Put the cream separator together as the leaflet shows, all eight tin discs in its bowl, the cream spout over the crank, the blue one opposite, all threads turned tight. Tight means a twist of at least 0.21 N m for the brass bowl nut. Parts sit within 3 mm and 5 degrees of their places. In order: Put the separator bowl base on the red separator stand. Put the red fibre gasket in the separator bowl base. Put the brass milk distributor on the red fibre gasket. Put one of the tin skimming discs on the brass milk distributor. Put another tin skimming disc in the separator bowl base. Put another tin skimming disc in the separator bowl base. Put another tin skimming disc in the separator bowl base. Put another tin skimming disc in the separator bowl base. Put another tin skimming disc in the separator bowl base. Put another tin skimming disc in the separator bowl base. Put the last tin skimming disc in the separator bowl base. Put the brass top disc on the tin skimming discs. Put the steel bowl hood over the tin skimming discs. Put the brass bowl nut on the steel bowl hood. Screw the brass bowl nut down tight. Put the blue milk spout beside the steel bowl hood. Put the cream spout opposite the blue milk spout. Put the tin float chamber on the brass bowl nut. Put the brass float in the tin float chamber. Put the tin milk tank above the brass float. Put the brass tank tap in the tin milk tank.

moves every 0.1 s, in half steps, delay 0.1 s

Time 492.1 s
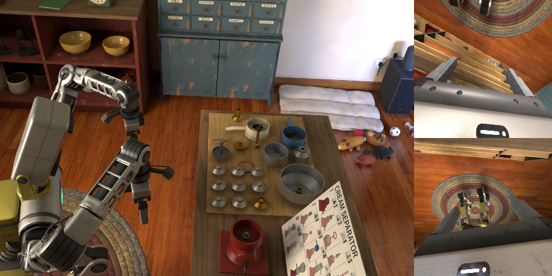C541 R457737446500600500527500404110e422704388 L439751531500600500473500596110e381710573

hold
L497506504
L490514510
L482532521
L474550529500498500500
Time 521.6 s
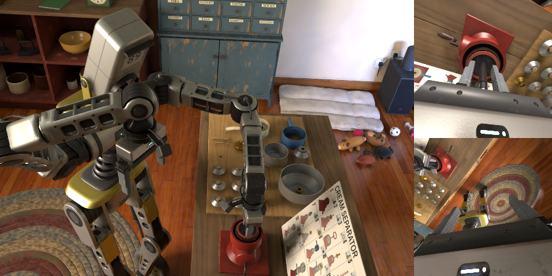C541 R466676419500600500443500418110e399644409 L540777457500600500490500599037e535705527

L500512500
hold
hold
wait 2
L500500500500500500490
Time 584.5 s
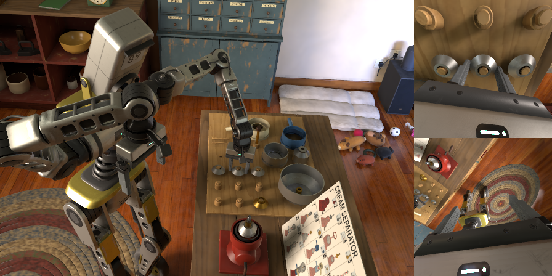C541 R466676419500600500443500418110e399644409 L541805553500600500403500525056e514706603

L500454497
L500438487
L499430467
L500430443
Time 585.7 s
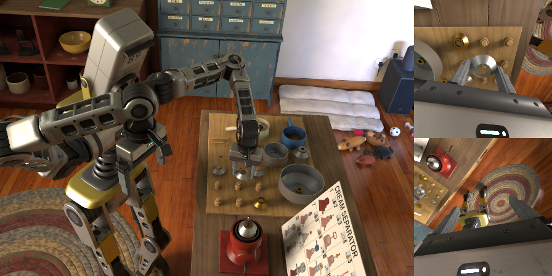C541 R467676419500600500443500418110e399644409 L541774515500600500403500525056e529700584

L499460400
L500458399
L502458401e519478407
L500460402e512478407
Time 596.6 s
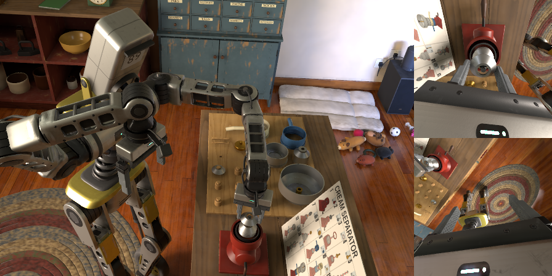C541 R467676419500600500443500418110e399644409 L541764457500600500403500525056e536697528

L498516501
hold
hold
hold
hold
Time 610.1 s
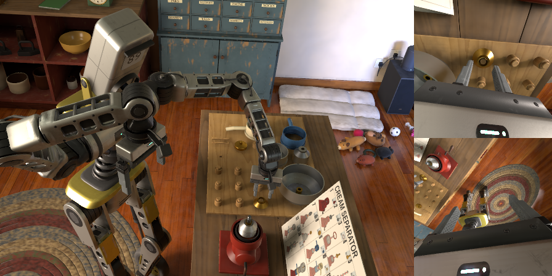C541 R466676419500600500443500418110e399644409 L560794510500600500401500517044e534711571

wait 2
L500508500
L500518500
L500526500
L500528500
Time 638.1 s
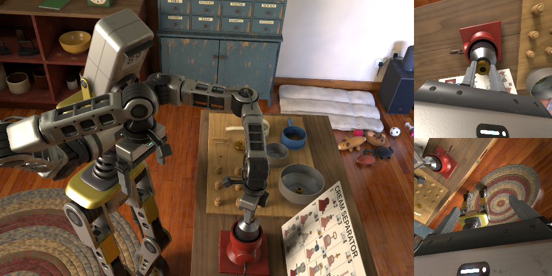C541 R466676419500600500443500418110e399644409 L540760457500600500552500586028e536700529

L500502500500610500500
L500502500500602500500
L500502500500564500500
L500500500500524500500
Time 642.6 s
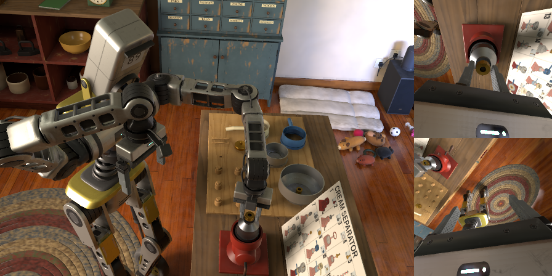C541 R466676419500600500443500418110e399644409 L540760457500600500597500476037e536696529

hold
hold
hold
L500500500500508500500
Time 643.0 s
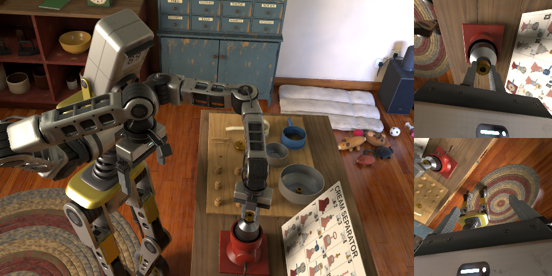C541 R466676419500600500443500418110e399644409 L540760457500600500597500476028e536696529

L500500500500544500500
L500500500500582500500
L500500500500600500500
L500500500500604500500
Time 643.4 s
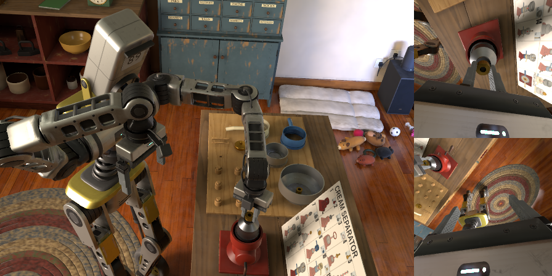C541 R466676419500600500443500418110e399644409 L540760457500600500580500440028e536697529

L500500500500606500500
L500500500500606500500
L500500500500606500500
L500500500500604500500
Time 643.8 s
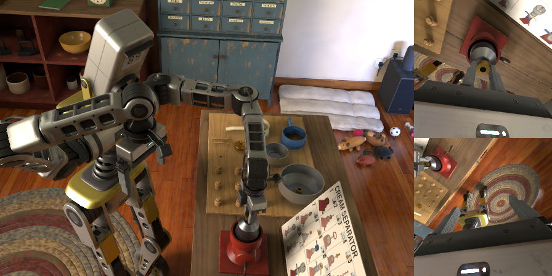C541 R466676419500600500443500418110e399644409 L540760457500600500515500401028e536698529

L500500500500604500500
L502500499500606500500
L502500499500606500500
L500500500500606500500e500498500
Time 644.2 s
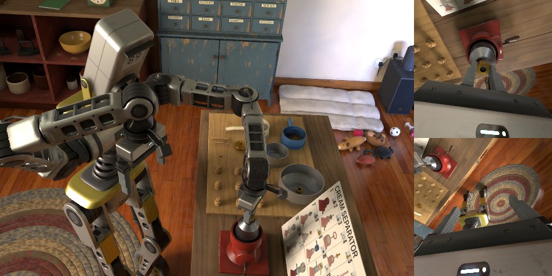C541 R466676419500600500443500418110e399644409 L540760457500600500442500419028e536699529

L500500500500606500500
L500500500500604500500
L500500500500604500500
L500500500500606500500
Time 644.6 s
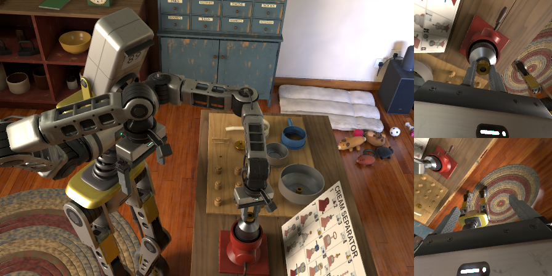C541 R466676419500600500443500418110e399644409 L540761457500600500402500482028e536699529

L500500500500606500500
L500500500500606500500
L500500500500606500500
L500500500500604500500
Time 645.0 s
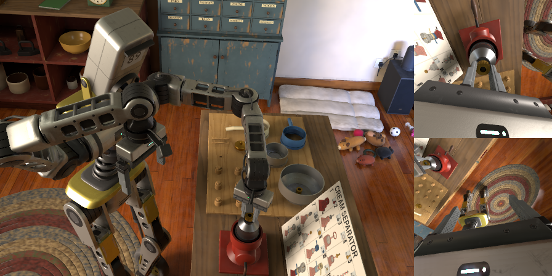C541 R466676419500600500443500418110e399644409 L540761457500600500417500557028e536700529

L499500498500604500500
L499500498500606500500
L499500498500606500500e499492498
L500500500500606500500
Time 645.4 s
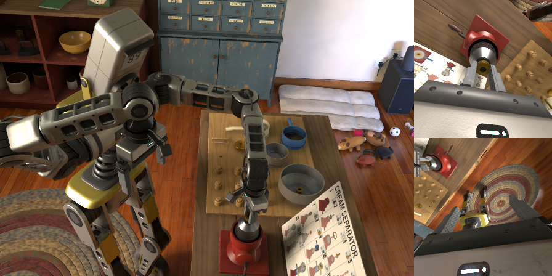C541 R467676419500600500443500418110e399644409 L540761457500600500480500598028e536701529

L500500500500606500500
L500500500500604500500
L500500500500604500500
L500500500500606500500
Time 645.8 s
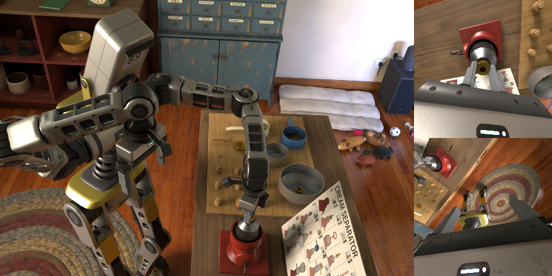C541 R467676419500600500443500418110e399644409 L540761457500600500554500584028e536700529

L500500500500606500500
L500500500500598500500
L500500500500562500500
L500500500500524500500
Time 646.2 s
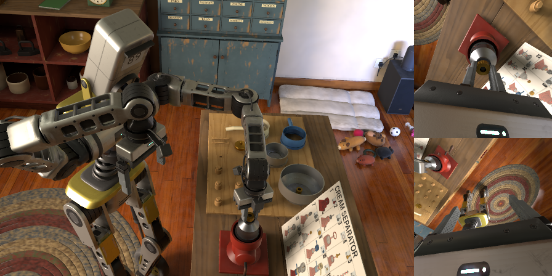C541 R466676419500600500443500418110e399644409 L540761457500600500596500528028e536701529

hold
hold
L500500500500500500510
hold
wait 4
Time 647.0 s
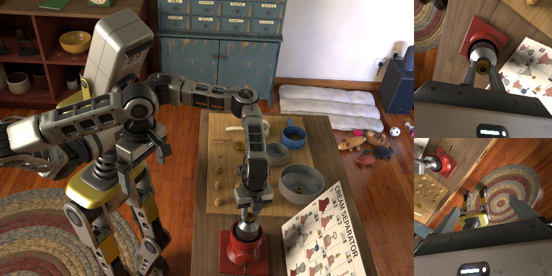C541 R466676419500600500443500418110e399644409 L540761457500600500597500523028e536701529

L500500500500492500500
L500500500500456500500
L500500500500418500500
L500500500500400500500
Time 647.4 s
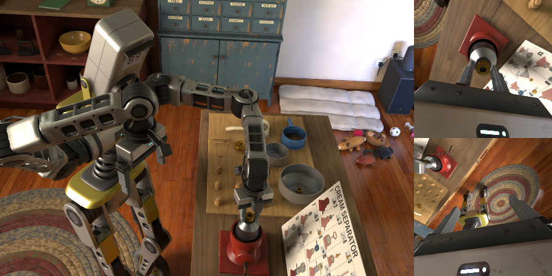C541 R466676419500600500443500418110e399644409 L540761457500600500593500536038e536701529

L500500500500396500500
L500500500500394500500
L500500500500394500500e500492503
L500500500500394500500
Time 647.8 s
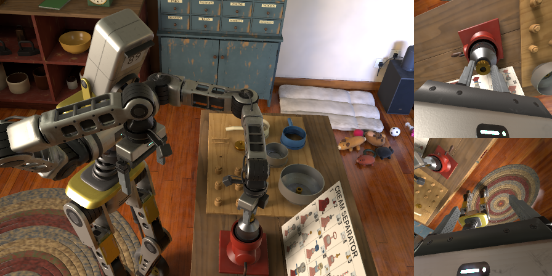C541 R466676419500600500443500418110e399644409 L540761457500600500544500590038e536701529

L500500500500396500500
L500500500500396500500
L500500500500394500500
L500500500500394500500
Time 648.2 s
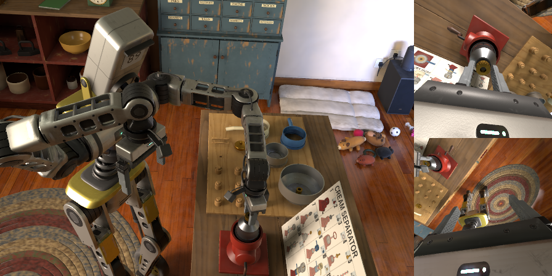C541 R466676419500600500443500418110e399644409 L540761457500600500469500595038e536700529

L500500500500396500500
L500500500500396500500
L500500500500394500500
L500500500499394498500e500492500
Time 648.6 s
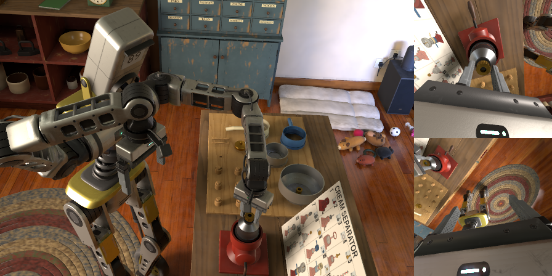C541 R466676419500600500443500418110e399644409 L540761457500600500411500546038e536700529

L500500500499394498500
L500500500500396500500
L500500500500396500500
L500500500500394500500
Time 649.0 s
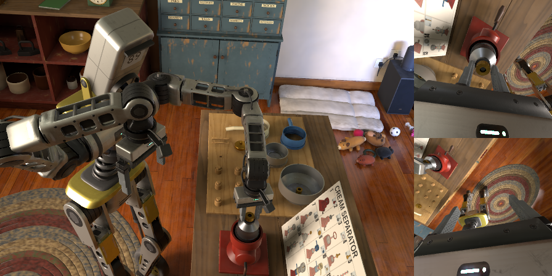C541 R466676419500600500443500418110e399644409 L540761457500600500404500471038e536699529

L500500500500394500500
L500500500500394500500
L500500500500396500500
L500500500500396500500
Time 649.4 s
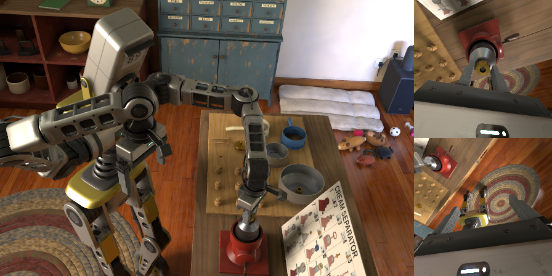C541 R466676419500600500443500418110e399644409 L540761457500600500452500412038e536699529

L500500500500394500500e499488498
L500500500500394500500
L500498500500396500500
L498500501500396500500
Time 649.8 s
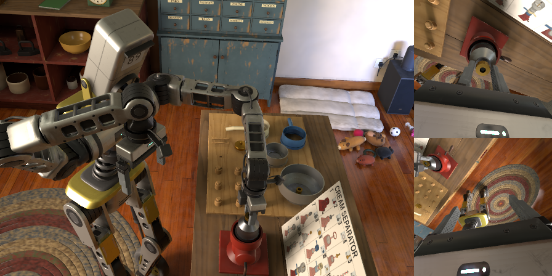C541 R466676419500600500443500418110e399644409 L541761457500600500527500404038e536697529

L498500501500394500500
L500500500500394500500
L502500499500402500500
L500500500500438500500
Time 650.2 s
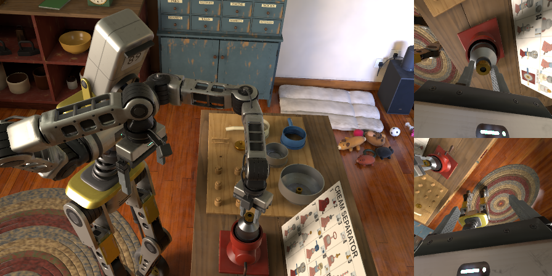C541 R466676419500600500443500418110e399644409 L540761457500600500587500450038e536697529

hold
hold
L500500500500500500487
hold
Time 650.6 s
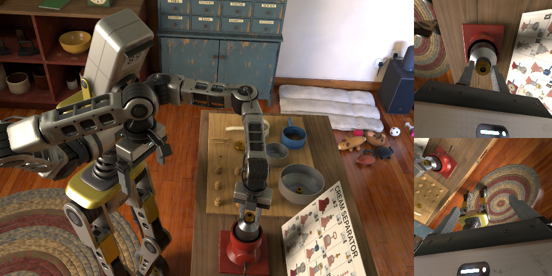C541 R466676419500600500443500418110e399644409 L540761457500600500597500476038e536697529

hold
hold
L500500500500508500500
L500500500500544500500
L500500500500582500500
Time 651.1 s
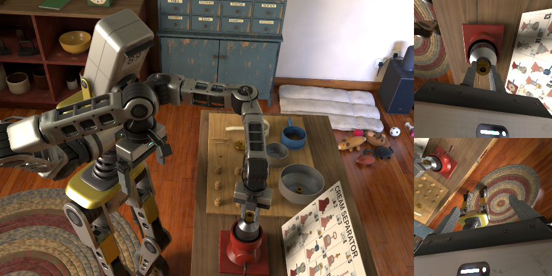C541 R466676419500600500443500418110e399644409 L540761457500600500596500474028e536697529

L500500500500600500500
L500500500500604500500
L500500500500606500500
L500500500500606500500
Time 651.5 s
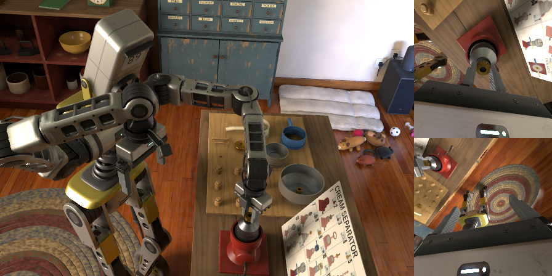C541 R467676419500600500443500418110e399644409 L540761457500600500560500420028e536698529

L500500500500604500500
L500500500500604500500
L500500500500606500500
L500500500500606500500
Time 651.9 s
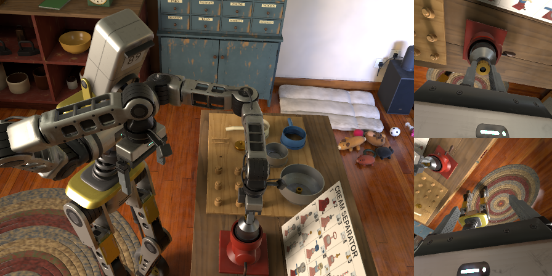C541 R467676419500600500443500418110e399644409 L540761457500600500487500401028e536699529

L500500500500604500500e500498500
L500500500500604500500
L500500500500606500500
L500500500500606500500
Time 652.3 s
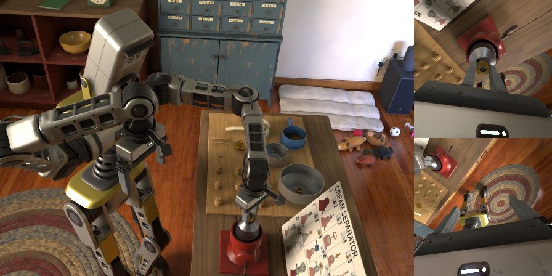C541 R466676419500600500443500418110e399644409 L540761457500600500421500438028e536699529

L500500500500606500500
L500500500500606500500
L500500500500606500500
L500500500500604500500
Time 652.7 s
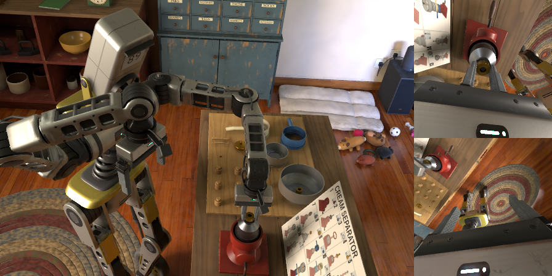C541 R466676419500600500443500418110e399644409 L540761457500600500401500511028e536700529

L500500500500604500500
L500500500500606500500
L500500500500606500500e500494503
L500500500500606500500
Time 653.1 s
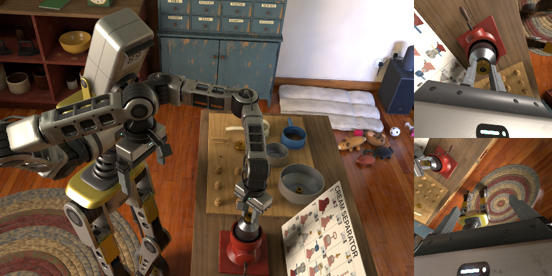C541 R466676419500600500443500418110e399644409 L540761457500600500437500577028e536701529

L500500500500606500500
L500500500500604500500
L500500500500604500500
L502500499500606500500
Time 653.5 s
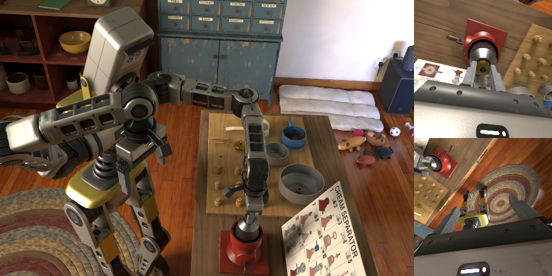C541 R466676419500600500443500418110e399643409 L540761457500600500509500600028e536700529

L502500499500606500500
L500500500500606500500
L500500500500606500500
L500500500500598500500
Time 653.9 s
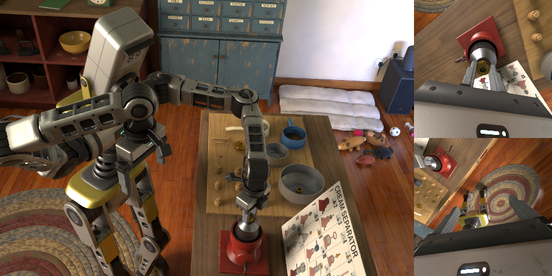C541 R466676419500600500443500418110e399643409 L540761457500600500576500565028e536701529

L500500500500562500500
hold
hold
L500500500500500500500
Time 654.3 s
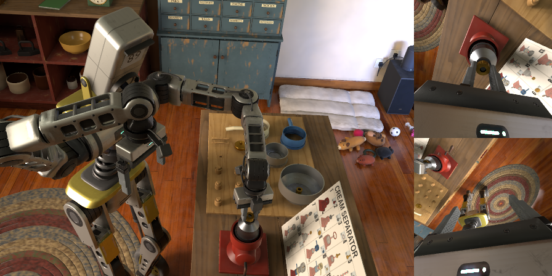C541 R466676419500600500443500418110e399643409 L540761457500600500597500524028e536701529

L500500500500500500510
L500500500500500500509
hold
hold
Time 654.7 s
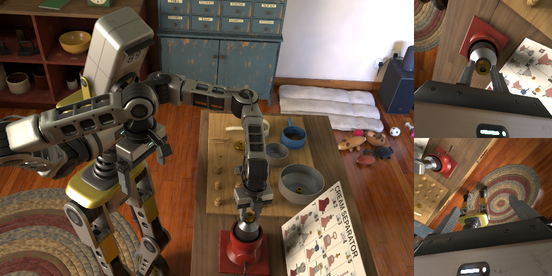C541 R466676419500600500443500418110e399643409 L540761457500600500597500524037e536701529

L500500500500492500500
L500500500500458500500
L500500500500420500500
L500500500500398500500
Re500502500 L500500500500394500500e500494500
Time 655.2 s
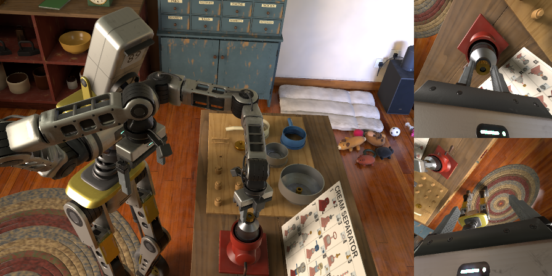C541 R466676419500600500443500418110e399643409 L540761457500600500586500551037e536701529

L500500500500396500500
L502500499500396500500
L500500500500394500500
L500500500500394500500
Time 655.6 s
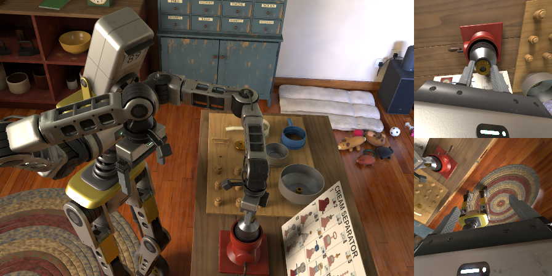C541 R466676419500600500443500418110e399644409 L541761457500600500526500597037e536700529

L500500500500396500500
L500500500500396500500
L500500500500394500500
Re500502500 L500500500500394500500e500492500
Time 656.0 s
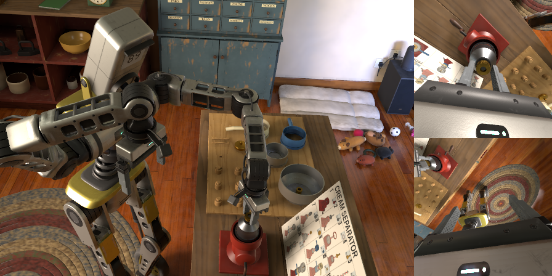C541 R466676419500600500443500418110e399644409 L540761457500600500451500587037e536700529

L500500500500396500500
L499500498499396498500
L500500500499394498500
L501500502500394500500
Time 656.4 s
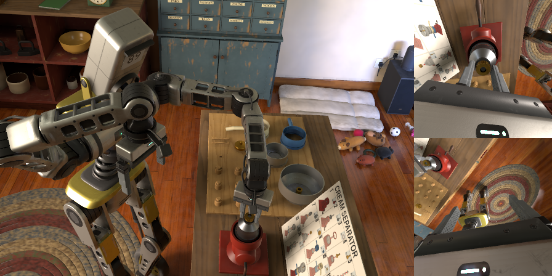C541 R466676419500600500443500418110e399644409 L540761457500600500404500528037e536700529

L500500500500396500500
L499500498500396500500
L500500500500396500500
L500500500500394500500
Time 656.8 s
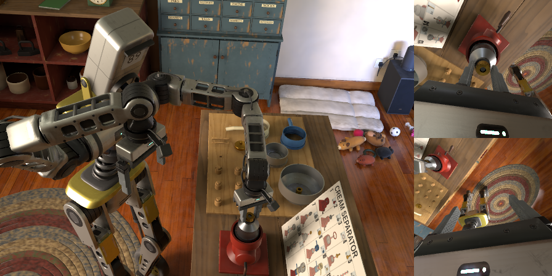C541 R466676419500600500443500418110e399644409 L540761457500600500412500453037e536699529

L500500500500394500500
L500500500500396500500e499492496
L500500500500396500500
L500500500500394500500
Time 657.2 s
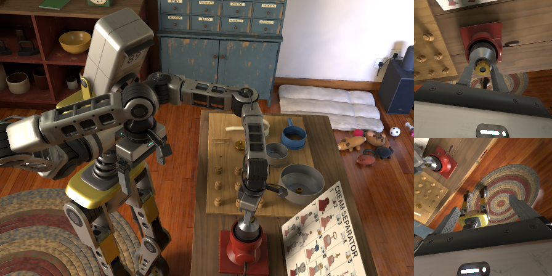C541 R467676419500600500443500418110e399644409 L540761457500600500469500405037e536699529

L500498500500394500500
L500500500500396500500
L500500500500396500500
L500500500500394500500
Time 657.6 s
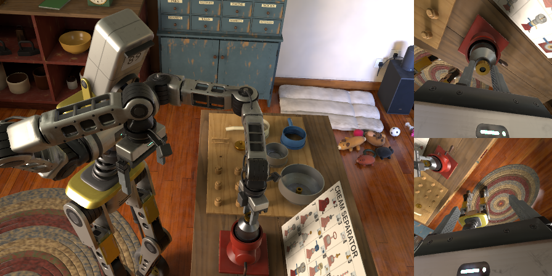C541 R466676419500600500443500418110e399644409 L541761457500600500544500410037e536698529

L500500500500394500500
L500500500500402500500
L500500500500438500500
hold
